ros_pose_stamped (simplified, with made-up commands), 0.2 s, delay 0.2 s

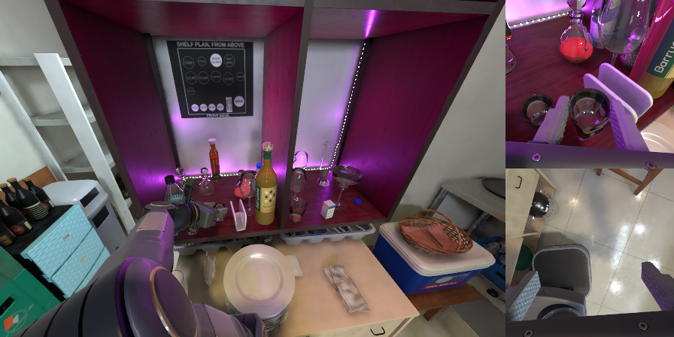R 333 -270 505, 17 0 -99, 0 -100 1, 110. L 165 529 420, 76 40 -51, 46 -89 0, 43. Base. Head 58 30. Camera 19 76 840, 47 73 -50, 84 -54 0
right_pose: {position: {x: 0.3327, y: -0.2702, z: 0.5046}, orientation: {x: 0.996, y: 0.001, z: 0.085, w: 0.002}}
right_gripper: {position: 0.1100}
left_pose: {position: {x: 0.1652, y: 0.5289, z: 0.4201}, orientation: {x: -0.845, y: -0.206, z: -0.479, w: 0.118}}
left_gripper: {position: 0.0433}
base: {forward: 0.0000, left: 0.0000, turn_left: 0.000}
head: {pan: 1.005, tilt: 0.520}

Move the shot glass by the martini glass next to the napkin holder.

right_pose: {position: {x: 0.3327, y: -0.2702, z: 0.5045}, orientation: {x: 0.996, y: 0.001, z: 0.085, w: 0.002}}
left_pose: {position: {x: 0.1698, y: 0.5241, z: 0.3809}, orientation: {x: -0.843, y: -0.215, z: -0.478, w: 0.125}}
left_gripper: {position: 0.0345}
head: {pan: 1.004, tilt: 0.519}
